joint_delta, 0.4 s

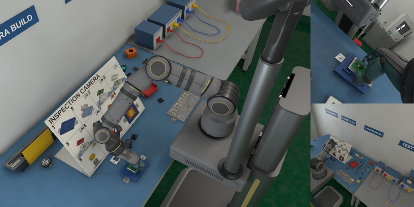R joints -10 66 45 87 -17 74 -123, 279 274 25, -6 -9 -99, -100 -1 6, 21, tips 14 16 90, 14 61 92, 5 38 54. Torso joints 576. Base. Camera -107 758 1092, 34 -57 -75, -86 -52 0

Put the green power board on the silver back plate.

R499502499499500501500510t497492500i499505499m500499507 B500500500
